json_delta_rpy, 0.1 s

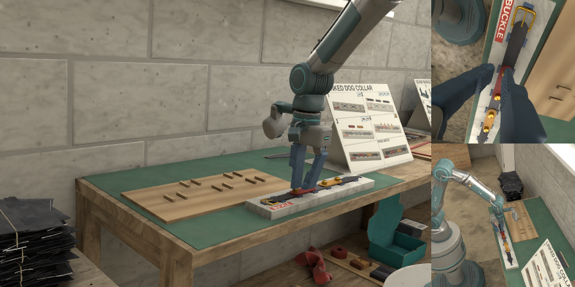R 476 -128 875, 0 0 -100, 100 -1 0, 17. Camera -98 691 1185, 71 -67 -23, -67 -74 8

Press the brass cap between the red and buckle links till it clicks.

{"arm": {"position": {"x": 0.2, "y": -0.1, "z": -2.3}}}
